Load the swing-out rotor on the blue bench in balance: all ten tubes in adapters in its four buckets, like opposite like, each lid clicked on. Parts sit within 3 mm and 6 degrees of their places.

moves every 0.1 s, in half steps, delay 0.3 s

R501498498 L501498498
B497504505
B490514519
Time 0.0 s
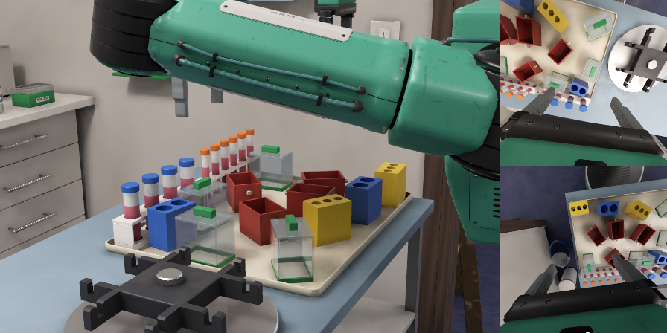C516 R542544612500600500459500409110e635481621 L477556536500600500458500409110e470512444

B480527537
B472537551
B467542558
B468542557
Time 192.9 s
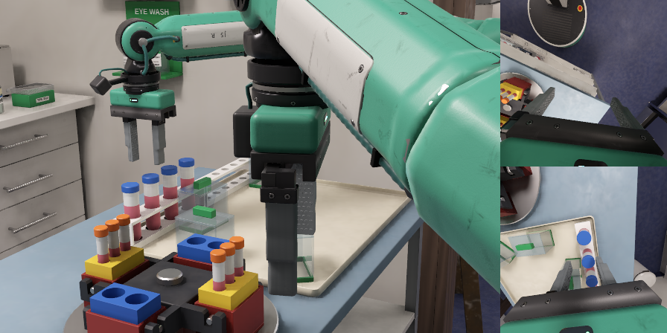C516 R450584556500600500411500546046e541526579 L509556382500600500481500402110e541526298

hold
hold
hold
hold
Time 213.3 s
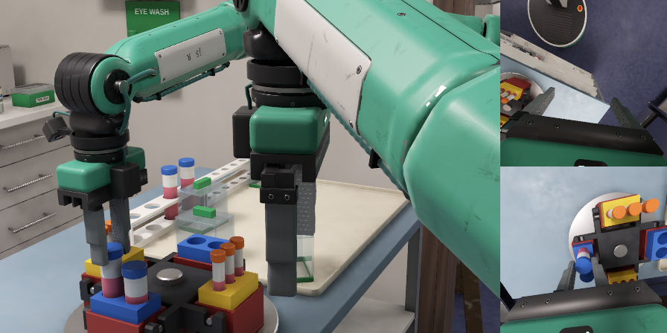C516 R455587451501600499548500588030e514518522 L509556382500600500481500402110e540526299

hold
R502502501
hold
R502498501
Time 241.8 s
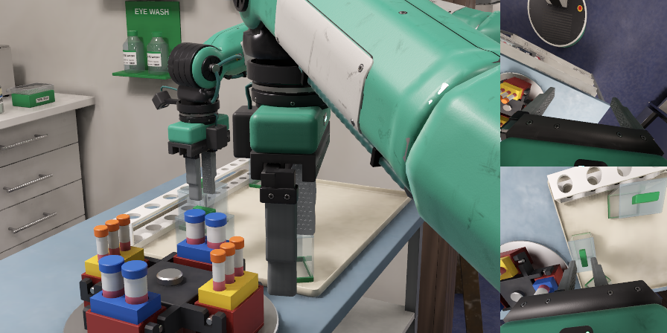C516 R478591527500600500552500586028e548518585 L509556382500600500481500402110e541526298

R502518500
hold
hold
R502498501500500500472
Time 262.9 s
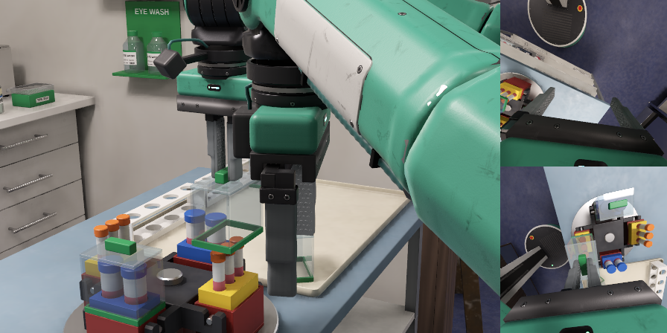C516 R492562459500600500412500547013e525501545 L509556382500600500481500402110e541526299

hold
hold
hold
hold
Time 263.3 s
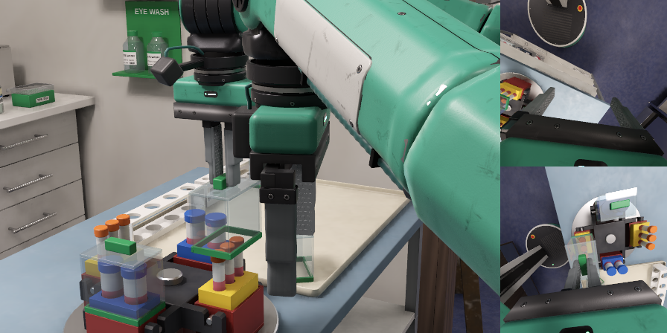C516 R491565459501600499411502546013e524503546 L508556382500600500481500402110e541526299

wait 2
R502520501
R502540501
R502550501
R502544501
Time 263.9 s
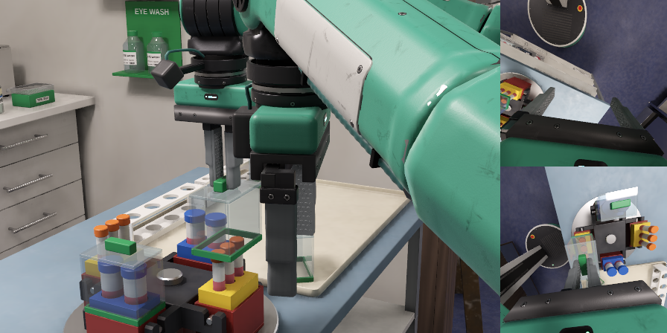C516 R491565459501600499411501546013e524503546 L509556382500600500481500402110e541526299

R504536501
R504524501e497504495
R502512501e496502493
hold
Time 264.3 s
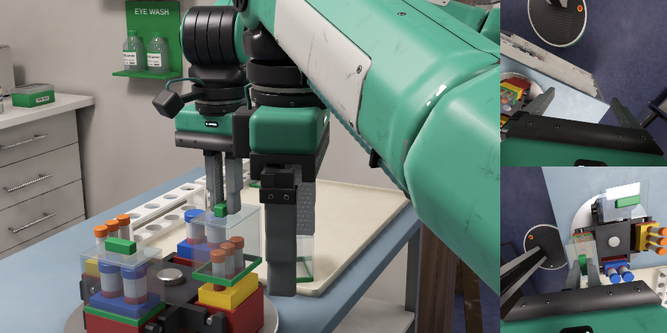C516 R491575459501600499411502546013e522508546 L508556382500600500481500402110e541526299

hold
hold
R502510501
R502520501
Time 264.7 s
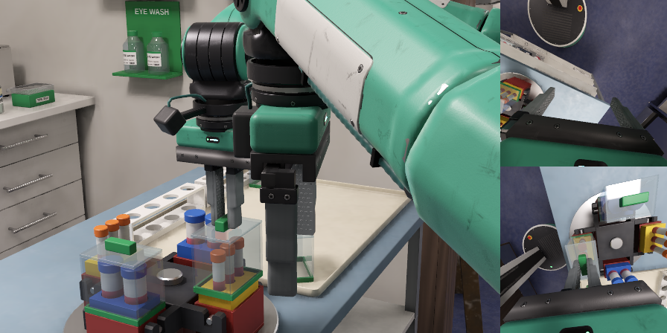C516 R491577459501600499411501546013e522508545 L509556382500600500481500402110e541526299

R502524501
R502520501
R502520501500500502500
R502528501
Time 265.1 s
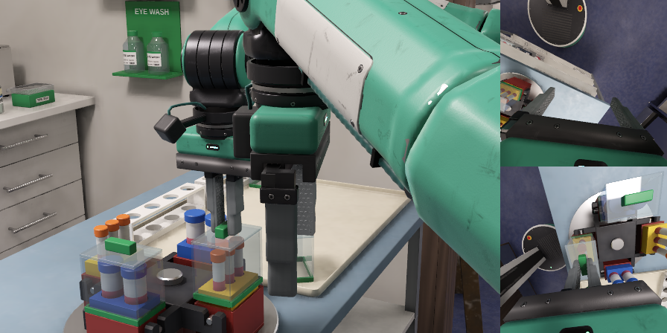C516 R491581459502600499411502546013e521510545 L509556382500600500481500402110e541526299

R500528502
hold
hold
R503520503
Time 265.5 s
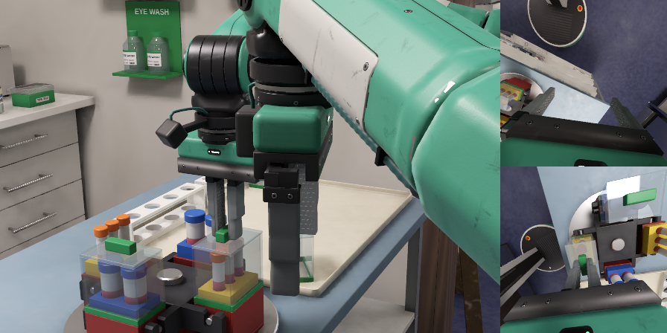C516 R491581459500600500411500546013e521510545 L509556382500600500481500402110e541525299

R503510503500500500500
R503502503
R505496503
R505494503
hold
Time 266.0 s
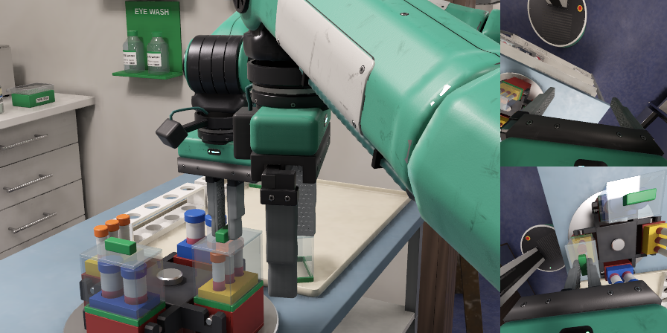C516 R491581459500600499411501546013e521510545 L508556382500600500481500402110e540526299

hold
hold
R502496501
R502498501500500500511
hold
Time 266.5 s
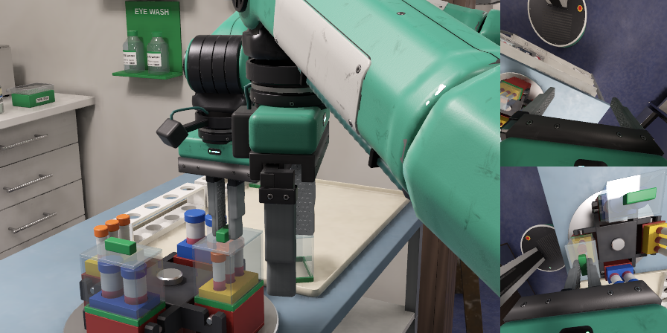C516 R491581459500600499411501546013e522510546 L508556382500600500481500402110e541526299

hold
R502500501
hold
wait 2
R507474513500496500500
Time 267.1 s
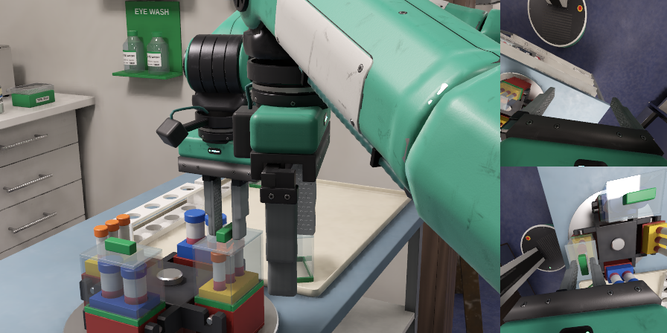C516 R491581459500600499411501546024e521510545 L509556382500600500481500402110e541526299

R513452530500492500500
R527458559500482502500
R537482586500474500503
R541502601500470500500e550506589
R541512603502468500500
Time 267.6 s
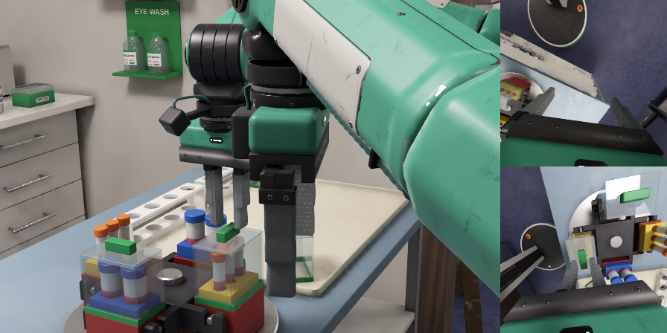C516 R493575463500600500409500542024e525507552 L508556382500600500481500402110e541526299

R543516601502468500500
R544518598502468500500
R543518601500468498500
R543520601500470498500e576524578
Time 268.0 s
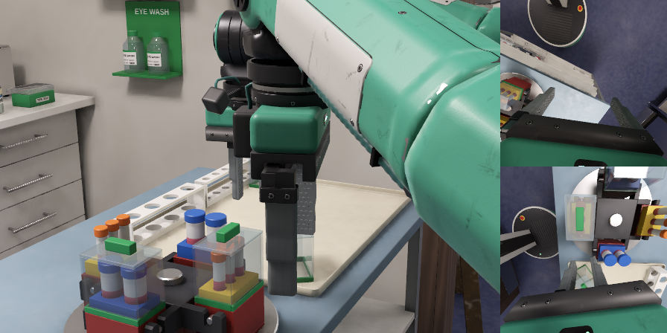C516 R501576483500600500402500521027e537510571 L509556382500600500481500402110e541526299

R542530597502472500500e577524570
R537540586502474500500e570530559
R527546559502480500500
R514544532500490500500
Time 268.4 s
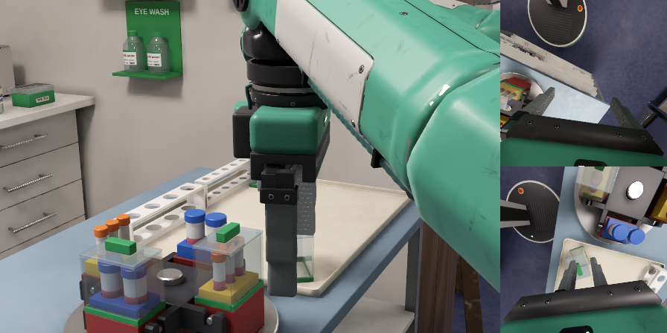C516 R510580503500600500400500499027e553515588 L509556382500600500481500402110e541526298

R505530511
R503514503
hold
hold
